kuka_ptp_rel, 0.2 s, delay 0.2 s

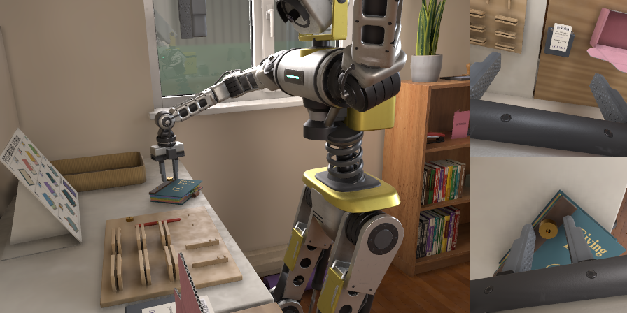R joints 45 75 -66 84 -99 69 80, 389 -488 47, 0 0 -100, -95 -31 0, 36. L joints -22 141 50 83 -44 107 -148, 391 266 527, 0 0 -100, 0 100 0, 110. Torso joints 448. Base. Camera 494 909 504, -24 -93 -27, -97 26 -4

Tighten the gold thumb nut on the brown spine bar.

R: PTP_REL {A1 -0.09, A2 -0.27, A3 -0.01, A4 -0.37, A5 -0.01, A6 -0.04, A7 -0.30}
R: GRIP(0.0)
